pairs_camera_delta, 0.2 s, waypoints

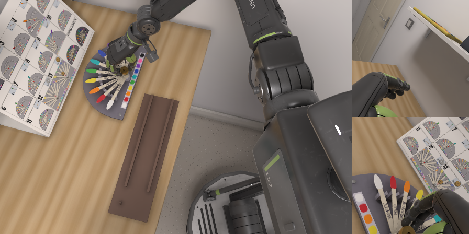R -167 -154 1111, 2 37 93, -96 28 -9, 20, tips 15 29 124, 24 64 126, 7 64 126, -10 43 56, -22 42 51. L -161 328 542, -80 -32 51, 50 -81 29, 96, tips 15 12 123, 21 -106 124, 4 -106 125, -13 -107 122, -28 -104 102. Base. Camera 1035, -1 -37 -93

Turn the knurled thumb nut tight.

R: position x=+1 y=-2 z=+0 rotation rx=+0.0 ry=+2.1 rz=+5.1 grip=-16 thumb thumb_x=+1 thumb_y=+10 thumb_z=-3 index index_x=-2 index_y=-5 index_z=-2 middle middle_x=+0 middle_y=-5 middle_z=-2 ring ring_x=+0 ring_y=+0 ring_z=+0 little little_x=+1 little_y=-1 little_z=+0 | L: position x=+0 y=+0 z=+0 rotation rx=+0.0 ry=-0.1 rz=+0.0 | base forward=+0 left=+0 turn_left=+0.0
